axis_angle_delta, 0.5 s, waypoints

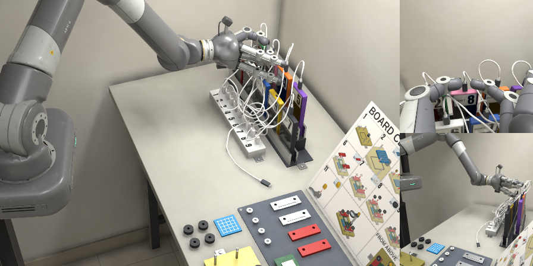R 696 457 234, 99 16 -7, 15 -99 -4, 15, tips 0 -20 158, 30 125 157, 0 18 160, -30 125 157. Base. Camera 361 -1024 1251, 7 74 -67, 100 -9 1

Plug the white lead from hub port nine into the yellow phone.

position: -10.9 -10.4 -0.4; rotation: -0.78 0.57 0.25 27.4; gripper: 4.4; thumb: 0.0 -1.4 0.0; index: 0.0 0.0 0.0; middle: 0.0 1.5 0.0; ring: 0.0 0.0 0.0
base: 0.0 0.0 0.0
